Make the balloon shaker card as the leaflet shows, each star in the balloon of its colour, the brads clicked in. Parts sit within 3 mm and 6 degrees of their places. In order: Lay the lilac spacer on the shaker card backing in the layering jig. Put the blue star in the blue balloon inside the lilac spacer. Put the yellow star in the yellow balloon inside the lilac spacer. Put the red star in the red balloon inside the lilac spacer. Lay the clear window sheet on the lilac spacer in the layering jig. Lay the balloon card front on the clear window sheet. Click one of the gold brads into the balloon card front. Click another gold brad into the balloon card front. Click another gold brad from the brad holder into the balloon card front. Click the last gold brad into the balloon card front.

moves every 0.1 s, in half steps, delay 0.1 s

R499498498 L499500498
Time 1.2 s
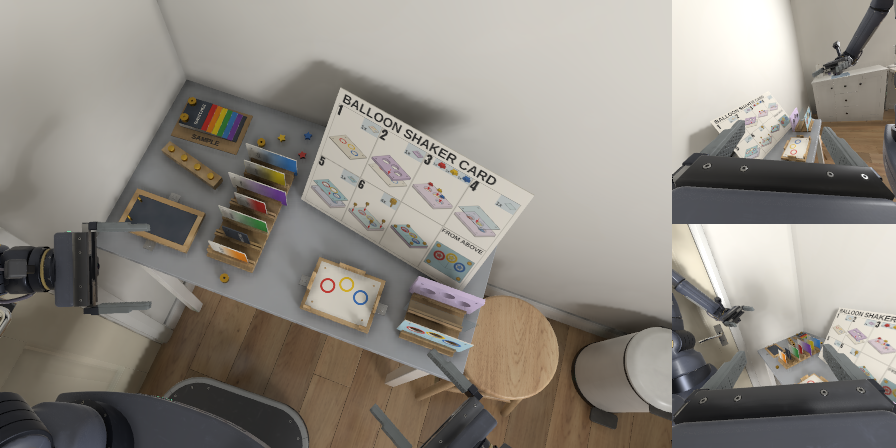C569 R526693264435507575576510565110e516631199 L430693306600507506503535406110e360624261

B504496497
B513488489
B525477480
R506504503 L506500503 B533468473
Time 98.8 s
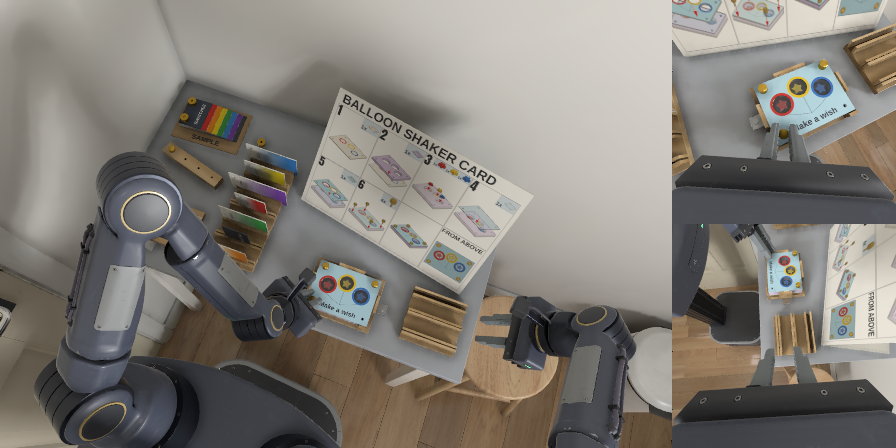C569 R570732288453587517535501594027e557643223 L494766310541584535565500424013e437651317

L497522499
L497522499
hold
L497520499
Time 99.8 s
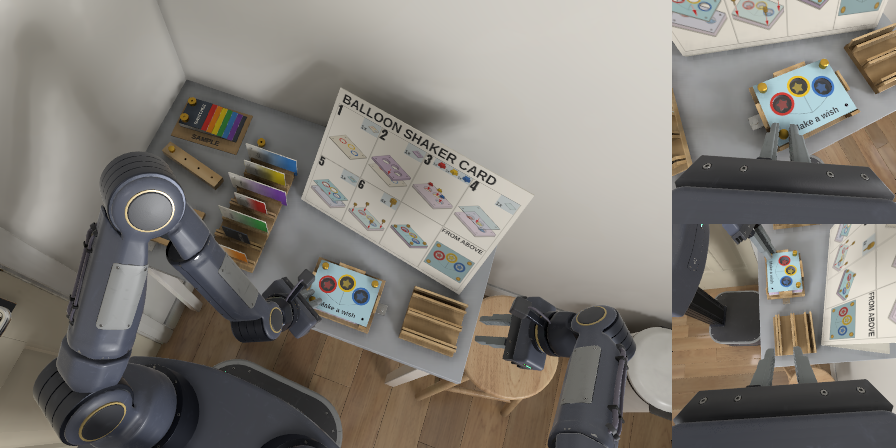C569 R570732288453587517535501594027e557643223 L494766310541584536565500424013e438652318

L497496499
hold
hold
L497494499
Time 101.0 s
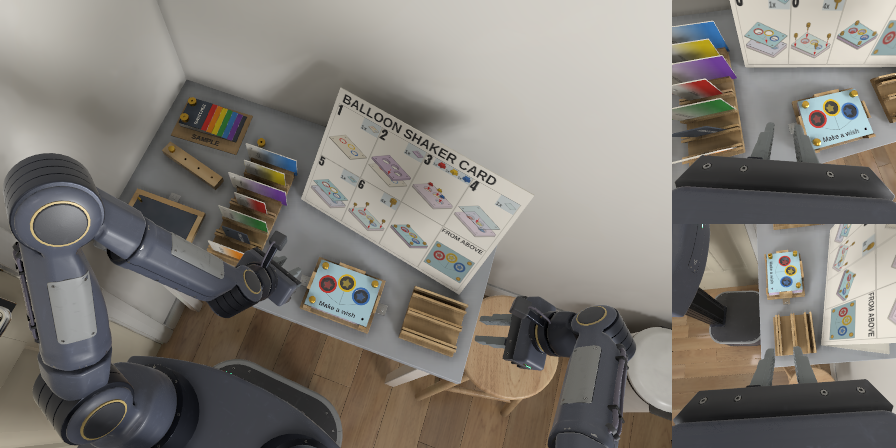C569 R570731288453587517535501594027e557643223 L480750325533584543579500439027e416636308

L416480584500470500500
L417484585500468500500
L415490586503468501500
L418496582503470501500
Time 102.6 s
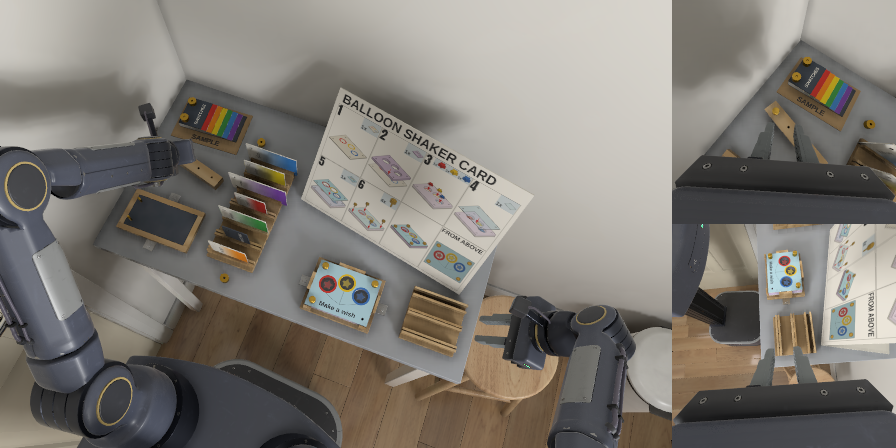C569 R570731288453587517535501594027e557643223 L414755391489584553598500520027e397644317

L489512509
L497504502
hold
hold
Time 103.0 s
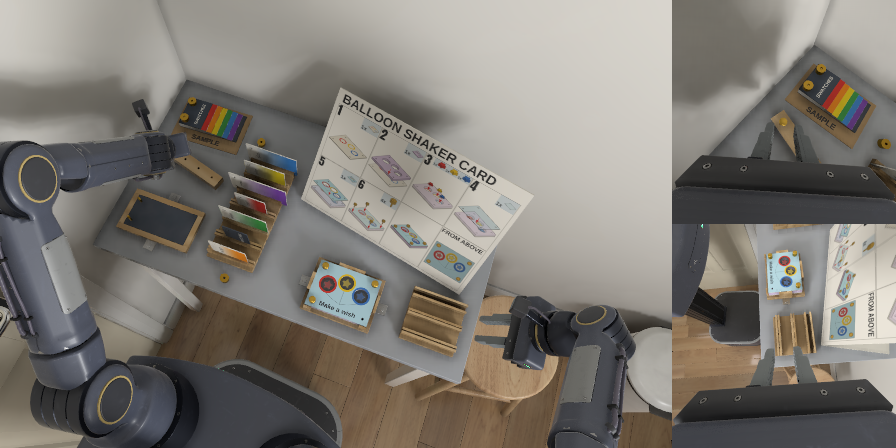C569 R570731288453587517535501594027e557643223 L410759395486584552596499527027e397647321

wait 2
L501498497
hold
L501498497
hold
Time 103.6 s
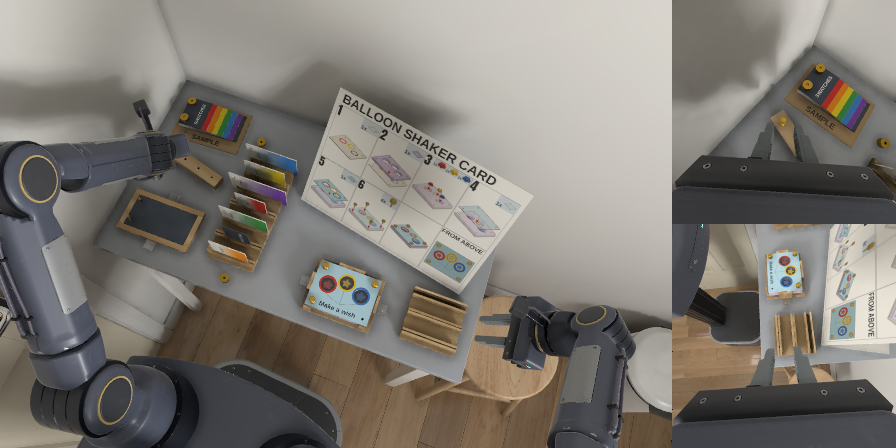C569 R570731288453587517535501594027e557643223 L411758395486584553596499526027e398647321

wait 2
L494512509
L490526518499498503500
L489534524
L492532520
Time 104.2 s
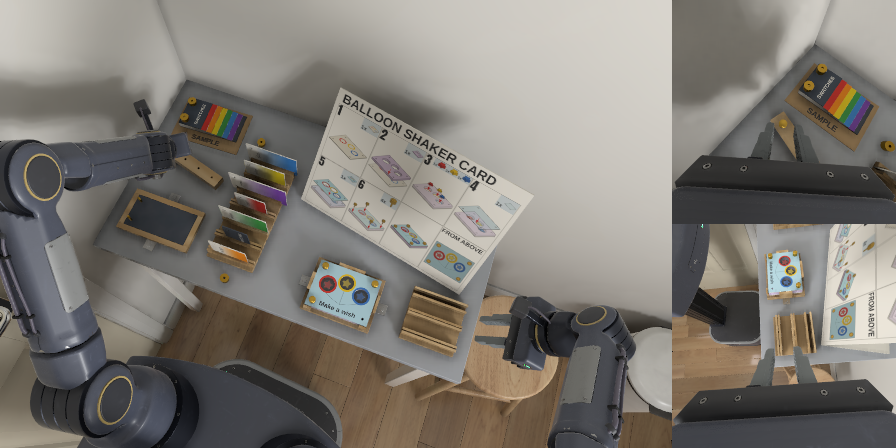C569 R570731288453587517535501594027e557643223 L410761397485584552596500527027e398650323

L494526513
L497520507
L498512501
L497504499
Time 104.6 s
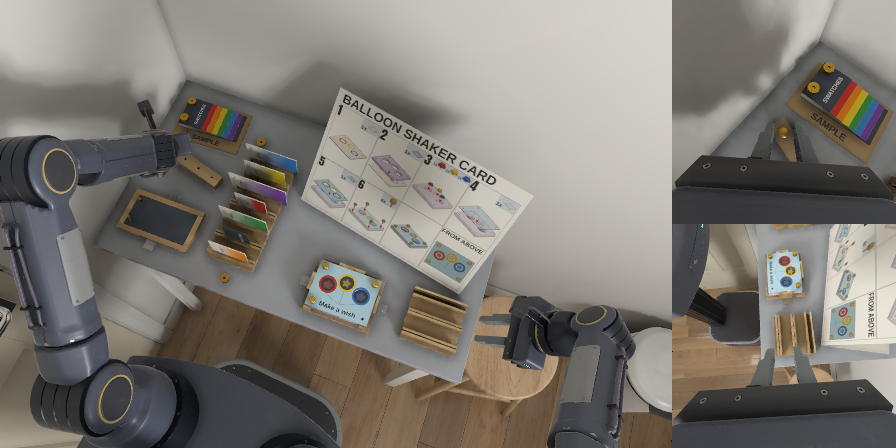C569 R570731288453587517535501594027e557643223 L409767400485584552596500527027e399655327

hold
L499498498500500500472
hold
hold
hold
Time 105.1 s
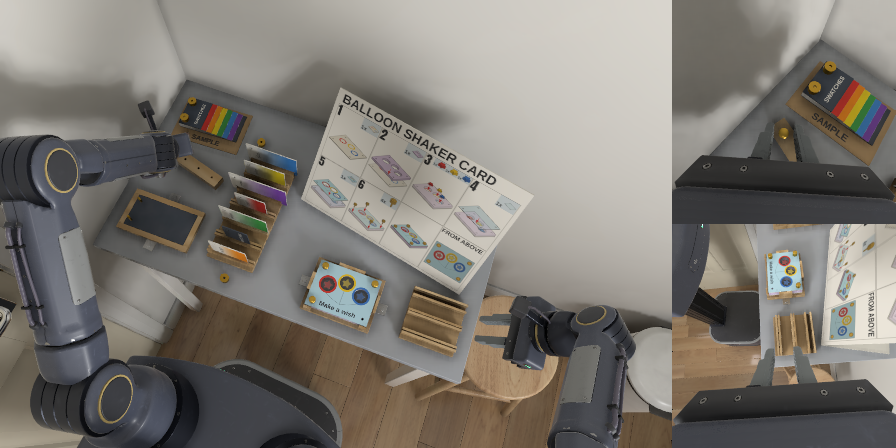C569 R570731288453587517535501594027e557643223 L409768400485584552596501527027e399655327

hold
hold
hold
hold
L499478498
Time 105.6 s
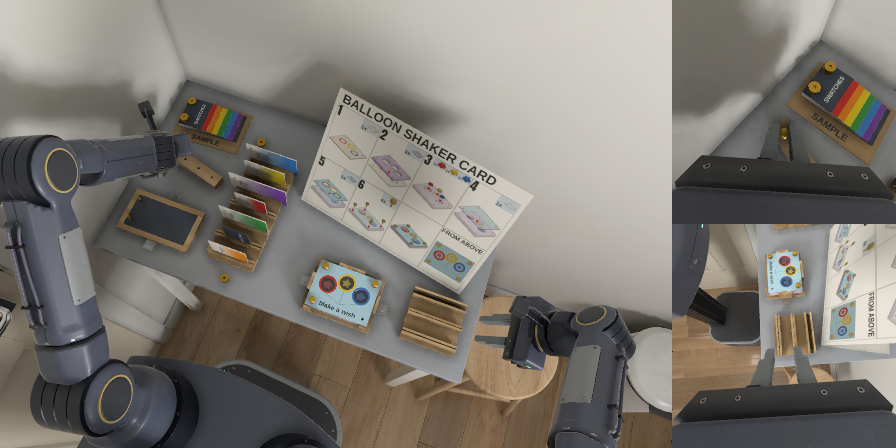C569 R570731288453587517535501594027e557643223 L409768400485584552596501527013e399655327

L503454493502504499500
L523434473502512499500
L545430452500522500500
L561432436498526501500
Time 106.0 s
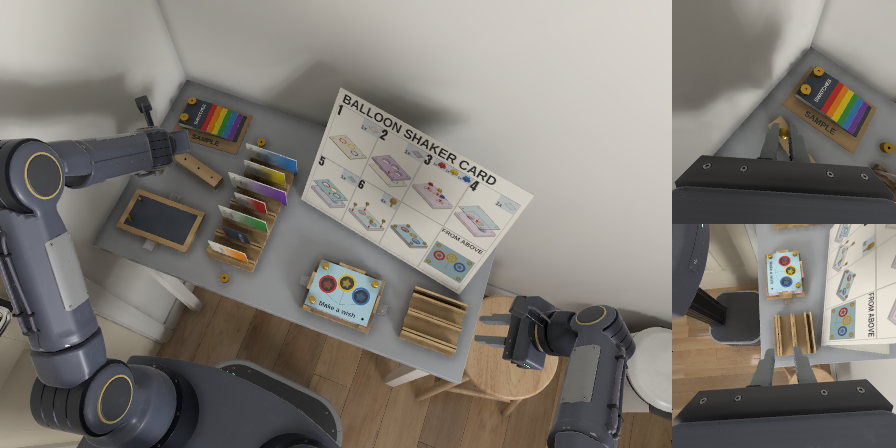C569 R570731288453587517535501594027e557643223 L412758397488584553598500522013e398650322

L568444429500526500500
L575454425500526500500
L580460421500528500500
L579468420500530500500
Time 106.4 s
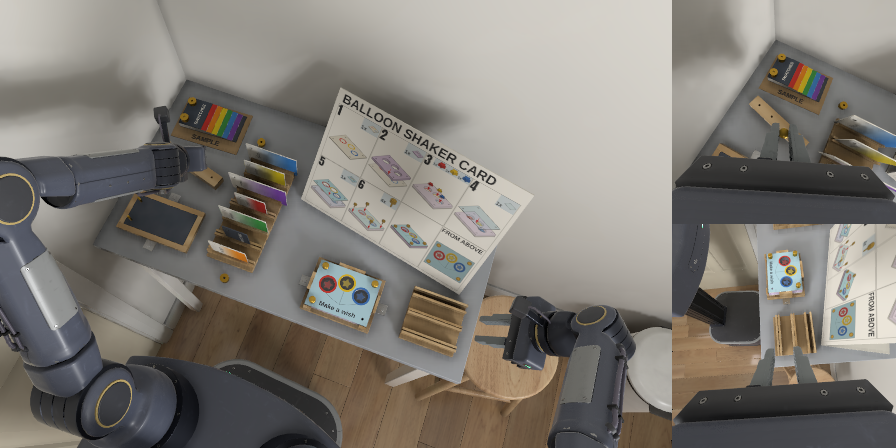C569 R570731288453587517535501594027e557643223 L427747383498584555600501502013e397639311

L581474419499530498500
L582480420499530498500
L583484419500532500500
L585490418500532500500
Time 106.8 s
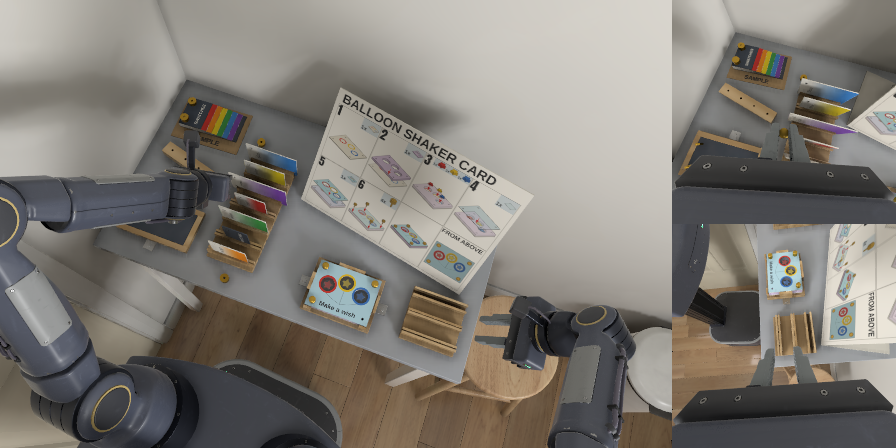C569 R570731288453587517535501594027e557643223 L442742368509584554599500484013e398633304

L585494418500530500500
L583500419498530501500
L583504419500530500500
L587506417499530498500
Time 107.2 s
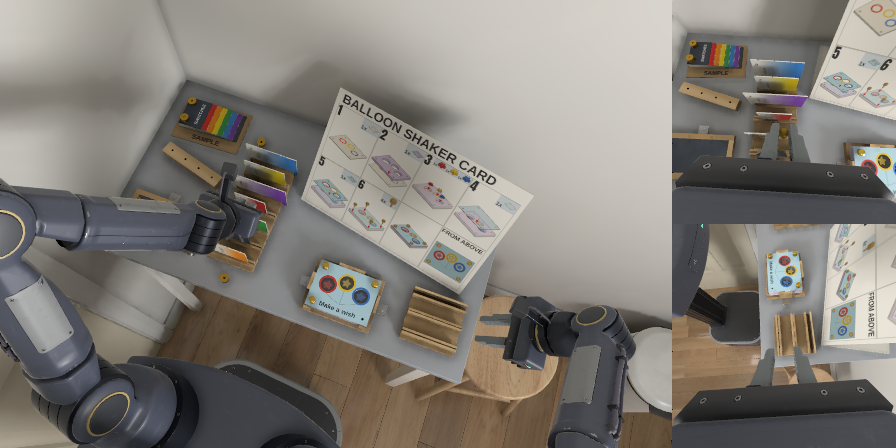C569 R570732288453587517535501594027e557643223 L460741352520584551593501462013e402632302

L584510421499530498500
L583514422500528500500
L584518421500528500500
L586518420500528500500
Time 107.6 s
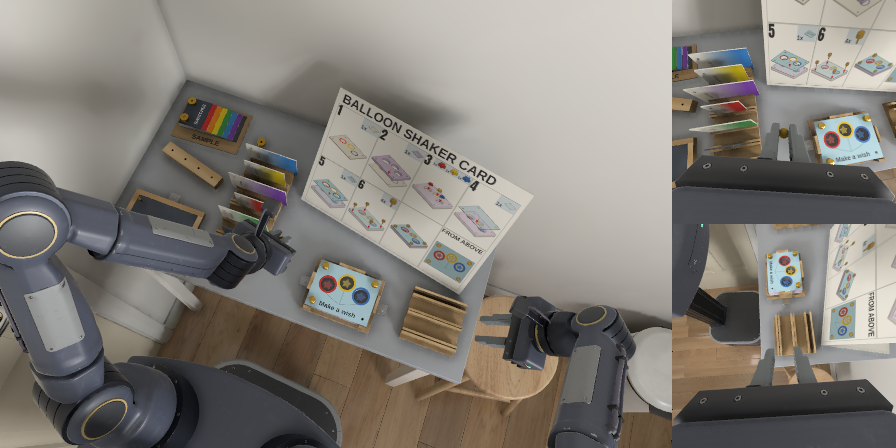C569 R570732288453587517535501594027e557643223 L478743335530584546583501444013e411633304

L584520421499528498500
L581524423499526498500
L582528420499526498500
L579530424500524500500
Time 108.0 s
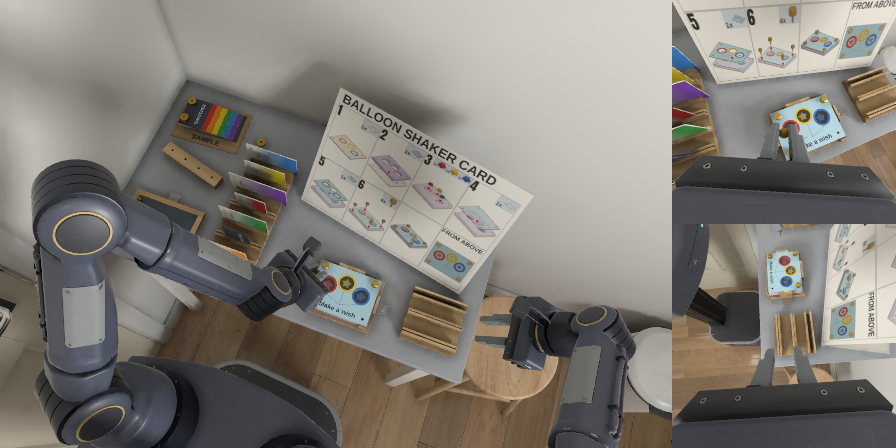C569 R570732288453587517535501594027e557643223 L499748317539584538568501427013e426637307

L578532425502524499500
L569534433500522500500
L557532444500520500500
L537528461499516498500
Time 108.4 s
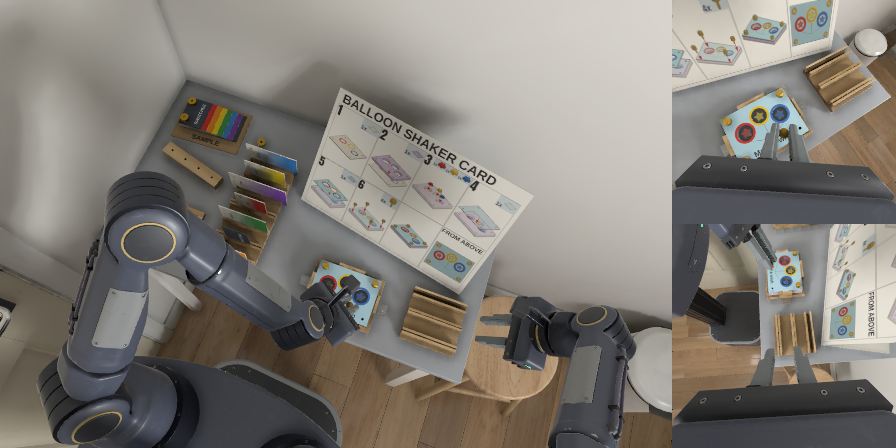C569 R570732288453587517535501594027e557643223 L514755303544584531556501417013e443644307

L522526476499512498500
L510516489
L501504497500502500500
hold
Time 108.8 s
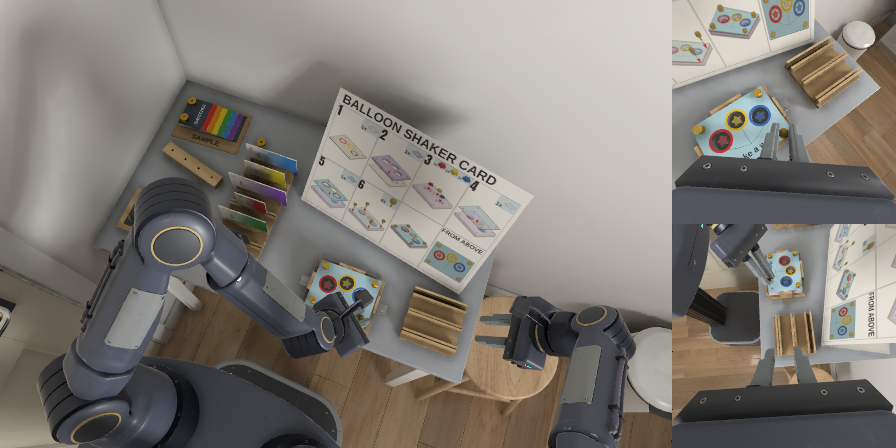C569 R570732288453587517535501594027e557643223 L519760299547584527550501413013e450649307

hold
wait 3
L496498501
hold
hold
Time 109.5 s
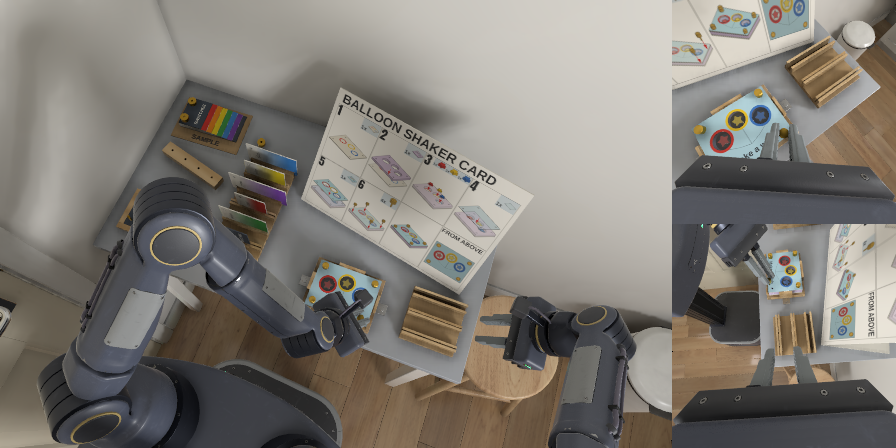C569 R570732288453587517535501594027e557643223 L519760299547584527549501413013e449649307

hold
L506508501
L511518502
L508522502
L501522502
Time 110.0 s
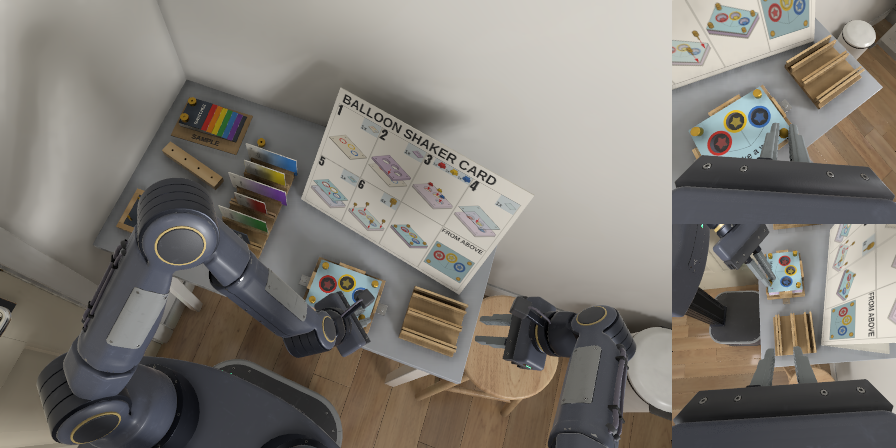C569 R570732288453587517535501594027e557643223 L520762299547584527549501413013e451651308

L497520499
L497520499
L499518498
L497524499
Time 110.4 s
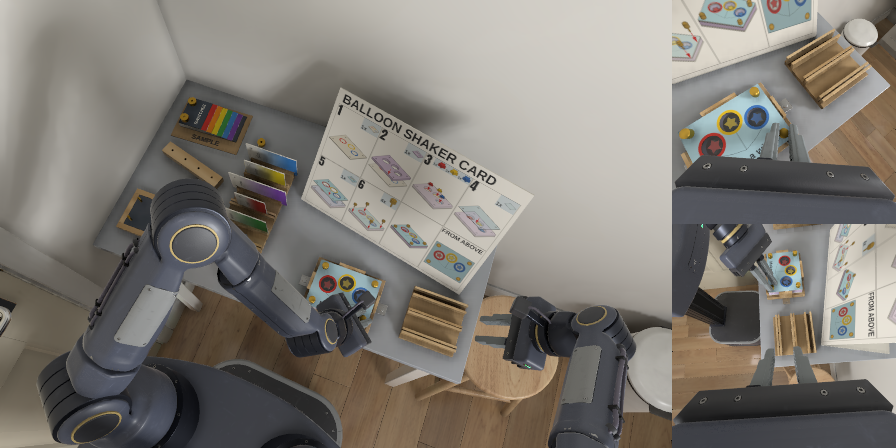C569 R570732288453587517535501594027e557643223 L521766300547584528549501413013e453654309

hold
L497524499
hold
hold
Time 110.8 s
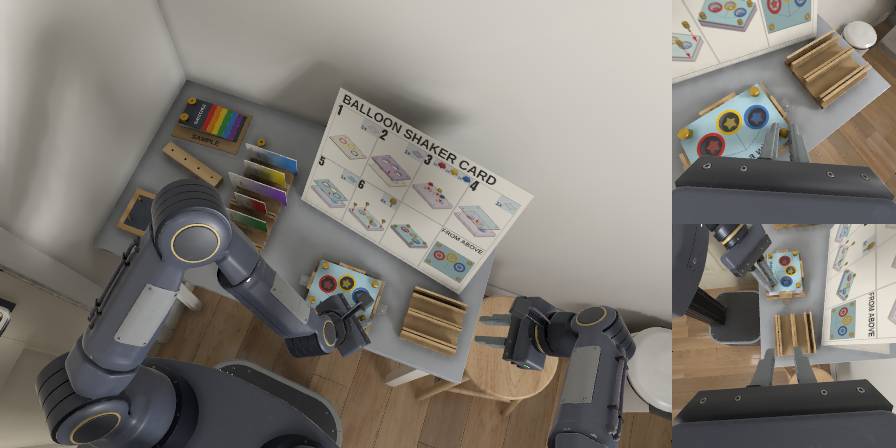C569 R570732288453587517535501594027e557643223 L521766300548583528550501413013e454655310

L497514499
L497508499
L497504499
L496498498500500500514
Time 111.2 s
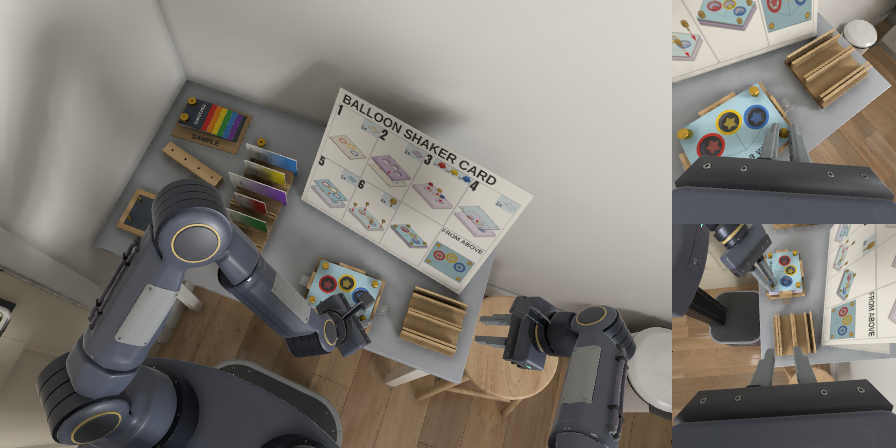C569 R570732288453587517535501594027e557643223 L521766300547584528549501413013e454655310

L496498498500500500500
hold
hold
L497494499
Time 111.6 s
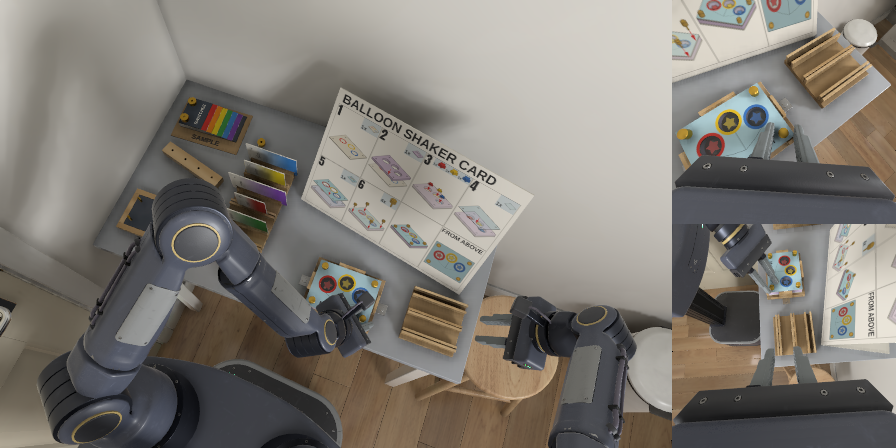C569 R570731288453587517535501594027e557643223 L521766299547584528549501413027e453655310

L491474501
L481450503500500500511
L451440513498500501500
L420444524498500504513
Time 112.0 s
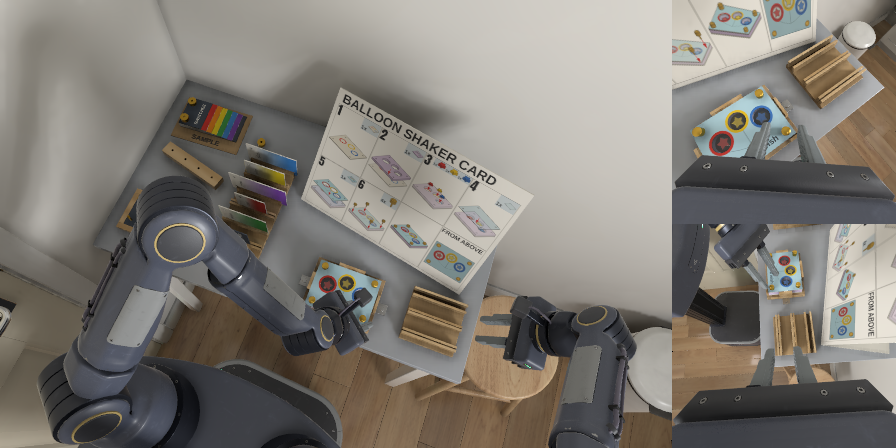C569 R570732288453587517535501594027e557643223 L519761300547584528549501413038e450650309

L400448530498498504500
L399448528498498504504
L410452523
L427458519498500504500
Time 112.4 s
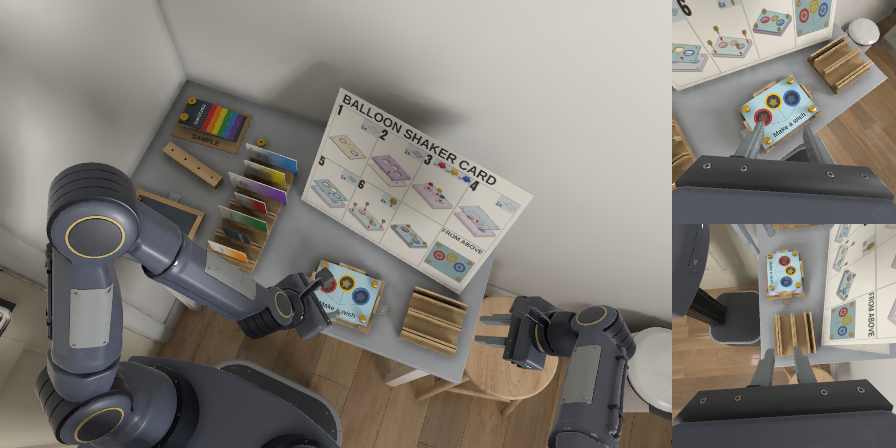C569 R570731288453587517535501594027e557643223 L501750305545585527550500413055e430638306

L442468517
L458480513
L477492505
hold
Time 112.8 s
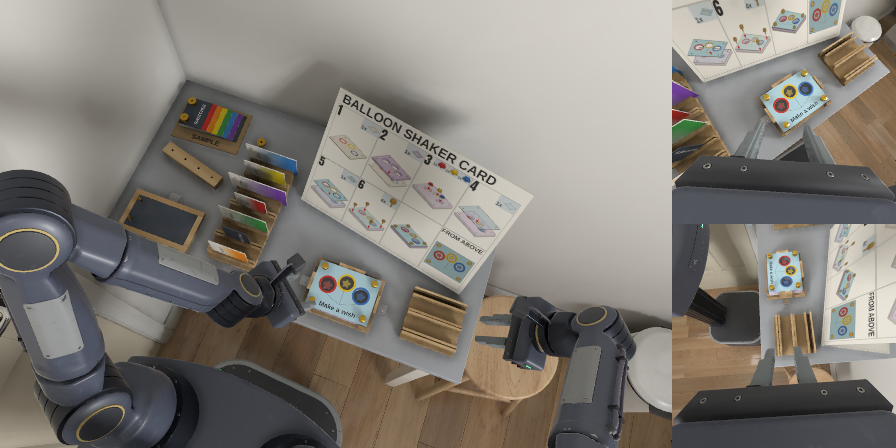C569 R570731288453587517535501594027e557643223 L488743309544586526550500413055e415631300

hold
hold
hold
hold
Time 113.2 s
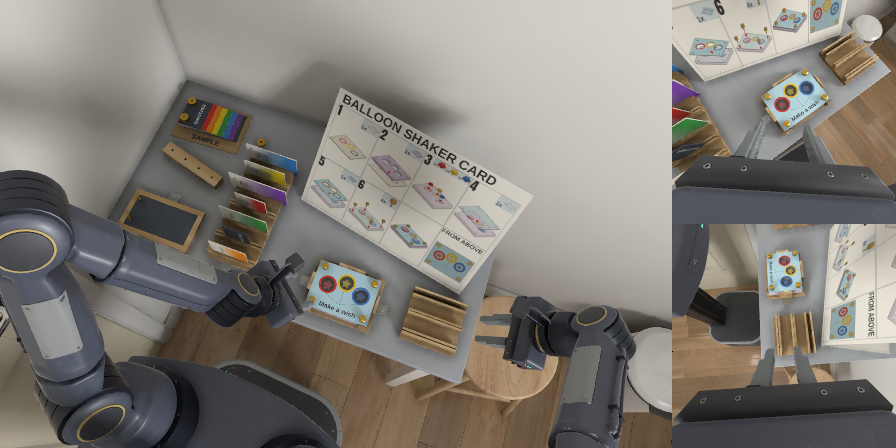C569 R570732288453587517535501594027e557643223 L488743309544586526550500413055e414631300

hold
hold
hold
hold
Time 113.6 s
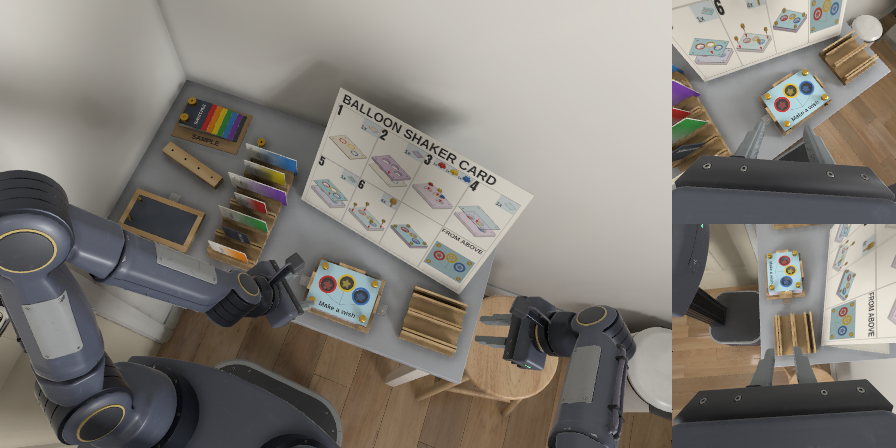C569 R570732288453587517535501594027e557643223 L488743309544586526550500413055e414631300

done
